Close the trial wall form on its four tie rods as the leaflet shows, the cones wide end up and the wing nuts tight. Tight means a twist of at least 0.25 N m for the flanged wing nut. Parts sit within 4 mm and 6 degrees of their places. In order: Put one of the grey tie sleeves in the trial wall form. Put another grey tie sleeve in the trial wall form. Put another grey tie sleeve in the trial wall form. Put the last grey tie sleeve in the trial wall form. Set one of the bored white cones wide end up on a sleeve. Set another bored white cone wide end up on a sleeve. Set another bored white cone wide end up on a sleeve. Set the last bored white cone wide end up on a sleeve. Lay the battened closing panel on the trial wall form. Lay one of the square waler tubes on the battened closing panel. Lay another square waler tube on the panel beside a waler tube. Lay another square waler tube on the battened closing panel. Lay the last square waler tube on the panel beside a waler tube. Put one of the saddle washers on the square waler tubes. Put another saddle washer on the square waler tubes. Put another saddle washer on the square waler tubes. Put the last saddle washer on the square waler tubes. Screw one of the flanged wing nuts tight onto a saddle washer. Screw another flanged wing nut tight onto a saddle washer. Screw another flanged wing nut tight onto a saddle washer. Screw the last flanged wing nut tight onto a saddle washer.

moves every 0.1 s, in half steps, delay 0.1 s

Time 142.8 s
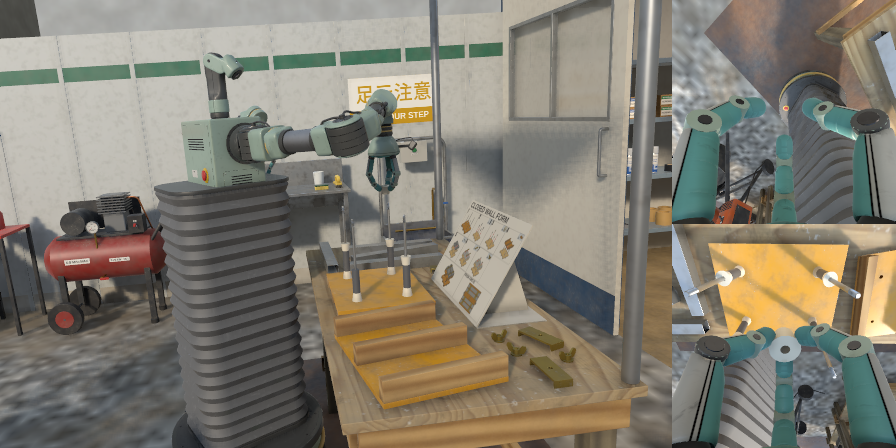C512 R532555635501600500461500408022t500482646i517510646m484510646e505514572 L413556810500600500600500499041t500528646i525486647m475486647e345514810

hold
hold
hold
B499497495
B497487482
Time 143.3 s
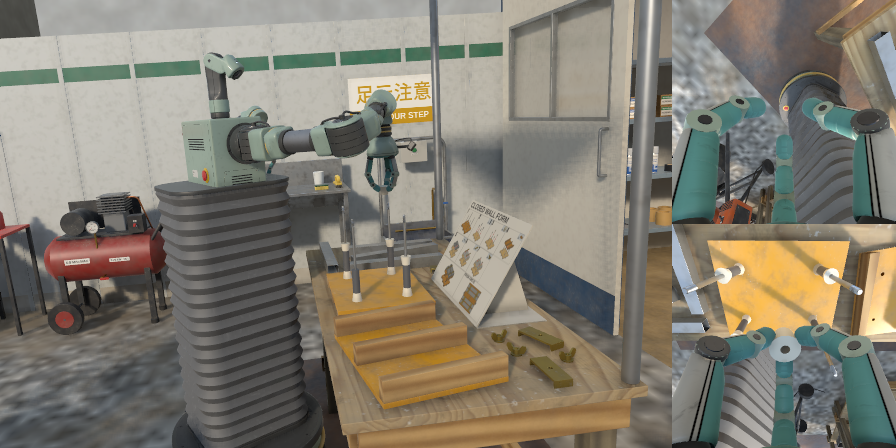C512 R531556635500600500461500408022t500482646i517510646m484510646e505514572 L413556810500600500600500499041t500528646i525486647m475486647e345514810

B493475463
B489464447
R506504481 B486458438
B487457438
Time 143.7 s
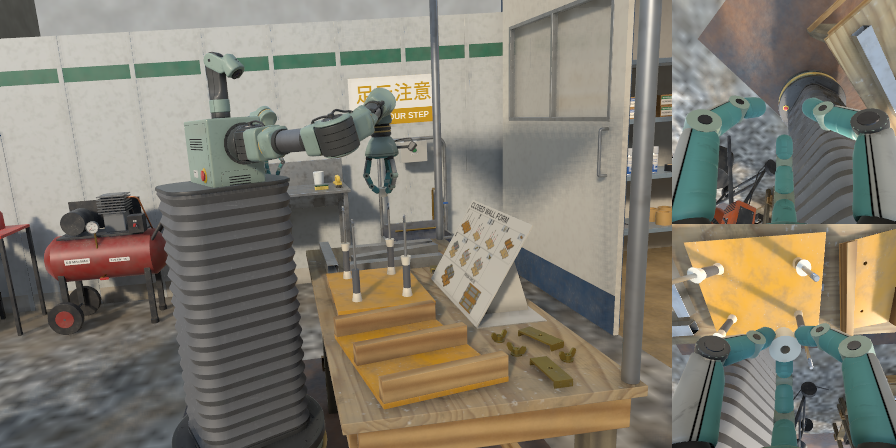C512 R530555616500600499453499412022t500482646i517510646m484510646e497514554 L428557802500600499600500490041t500528646i525486647m475486647e360513806

Ri490495496m511492495 B489463447
B492475463
R495490519497500499500 B496488482
B500491486
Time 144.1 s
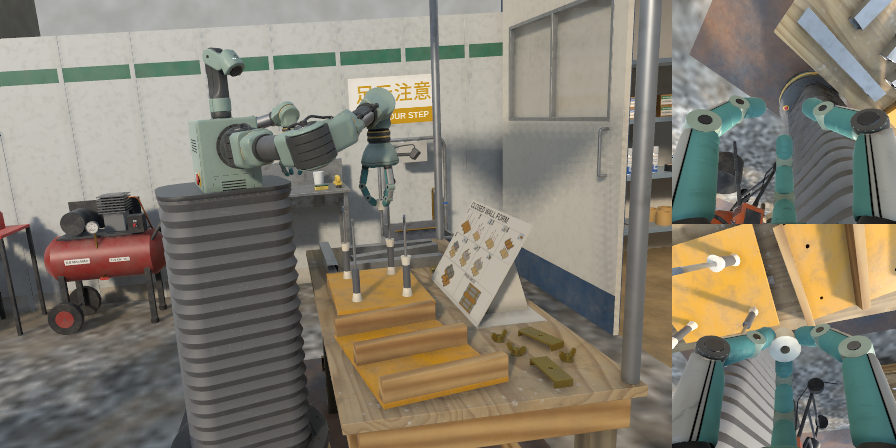C512 R524557578500600501440501420022t500482646i517510646m483509647e483514526 L451555776499600501597501475041t500528646i525486647m475486647e384514795

B502482474
B501467454
B500456441
B500452437
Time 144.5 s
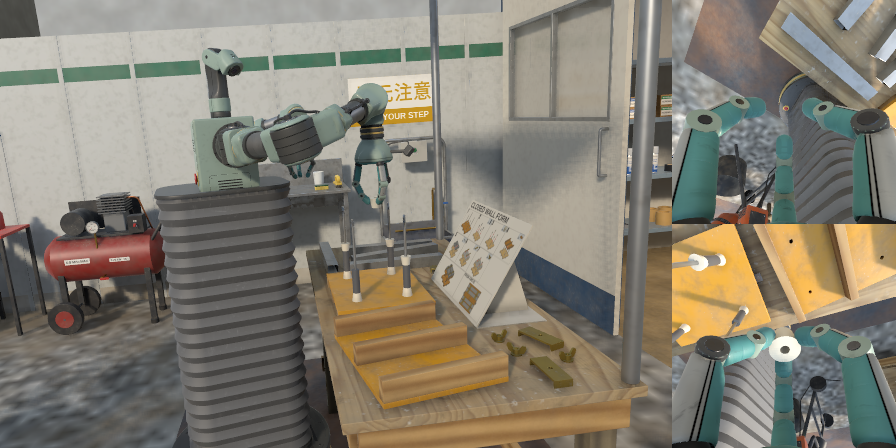C512 R520554569500600498434499425022t500482646i517510646m483509647e476514514 L462558773500600498595499468041t500528646i525486647m475486647e398514790

B501456442
B501467456
B500482476
Rt500508497m512492494
